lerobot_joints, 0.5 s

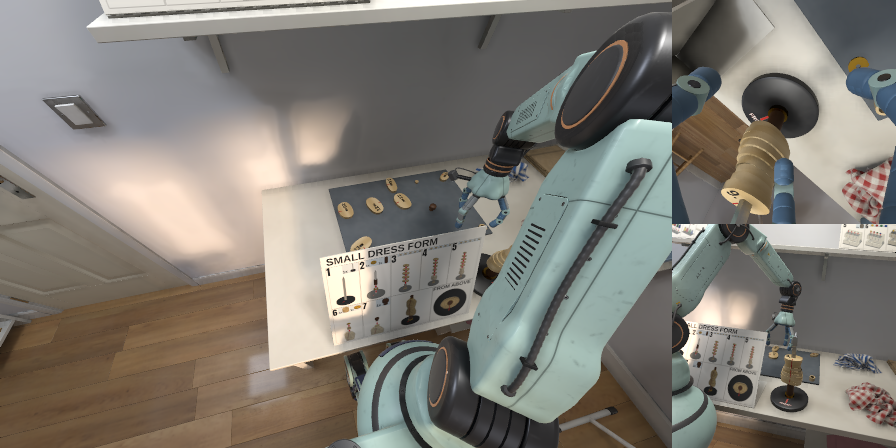R joints 37 25 100 -1 62 35, 336 -286 190, -23 5 -97, 31 -94 -13, 99, tips 0 -58 147, 49 29 147, -50 29 147. Torso joints 285. Base. Camera 42 194 725, 55 -13 -82, -22 -97 0
{"j1.pos": 36.8, "j2.pos": 25.4, "j3.pos": 99.7, "j4.pos": -1.2, "j5.pos": 61.6, "j6.pos": 34.7, "grip.pos": 70, "thumb_x.pos": 0.0, "thumb_y.pos": -57.6, "thumb_z.pos": 146.8, "index_x.pos": 49.4, "index_y.pos": 28.8, "index_z.pos": 146.7, "middle_x.pos": -49.7, "middle_y.pos": 28.7, "middle_z.pos": 146.6, "t1.pos": 285.0, "forward.pos": 0.0, "left.pos": 0.0, "turn_left.pos": 0.0}

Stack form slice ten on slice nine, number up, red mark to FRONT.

{"j1.pos": 23.3, "j2.pos": 27.7, "j3.pos": 101.8, "j4.pos": 3.6, "j5.pos": 53.6, "j6.pos": 48.2, "grip.pos": 70, "thumb_x.pos": 0.0, "thumb_y.pos": -57.8, "thumb_z.pos": 146.8, "index_x.pos": 49.7, "index_y.pos": 29.1, "index_z.pos": 146.7, "middle_x.pos": -49.9, "middle_y.pos": 28.4, "middle_z.pos": 146.5, "t1.pos": 285.0, "forward.pos": 0.0, "left.pos": -0.2, "turn_left.pos": 0.0}
